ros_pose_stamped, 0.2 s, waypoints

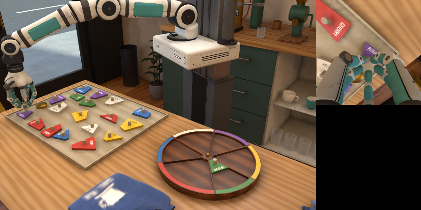R 808 -76 68, 4 0 -100, 15 -99 1, 25, tips 0 -21 146, 19 -6 146, 12 16 147, -12 16 147, -20 -6 147. Base. Camera 803 1179 637, -40 -79 -47, -88 47 -3
pose: {position: {x: 0.8081, y: -0.0756, z: 0.0677}, orientation: {x: 0.997, y: 0.073, z: 0.019, w: 0.003}}
gripper: {position: 0.0246}
thumb: {thumb_x: 0.0000, thumb_y: -0.0205, thumb_z: 0.1462}
index: {index_x: 0.0193, index_y: -0.0064, index_z: 0.1465}
middle: {middle_x: 0.0122, middle_y: 0.0162, middle_z: 0.1467}
ring: {ring_x: -0.0118, ring_y: 0.0164, ring_z: 0.1468}
little: {little_x: -0.0195, little_y: -0.0063, little_z: 0.1468}
base: {forward: 0.0000, left: 0.0000, turn_left: 0.000}

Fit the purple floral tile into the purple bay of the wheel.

pose: {position: {x: 0.8067, y: -0.0774, z: 0.0586}, orientation: {x: 0.997, y: 0.073, z: 0.020, w: 0.003}}
gripper: {position: 0.0244}
thumb: {thumb_x: 0.0000, thumb_y: -0.0206, thumb_z: 0.1462}
index: {index_x: 0.0194, index_y: -0.0065, index_z: 0.1465}
middle: {middle_x: 0.0117, middle_y: 0.0158, middle_z: 0.1467}
ring: {ring_x: -0.0113, ring_y: 0.0159, ring_z: 0.1467}
little: {little_x: -0.0196, little_y: -0.0064, little_z: 0.1468}
